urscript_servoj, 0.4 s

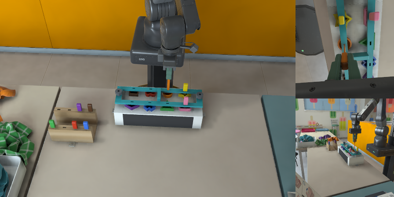R joints -21 22 108 0 50 109, 420 71 193, 0 0 -100, 100 4 0, 11. Torso joints 488. Base. Camera 1396 104 1125, -67 -8 -74, -11 99 0
servoj([-0.3726, 0.3852, 1.8817, 0.0021, 0.8692, 1.8970])
rq_move(229)
set_torso([0.488])
set_base([0.000, 0.000, 0.0000])

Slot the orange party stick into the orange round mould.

servoj([-0.3730, 0.3998, 1.8897, 0.0023, 0.8470, 1.8973])
rq_move(239)
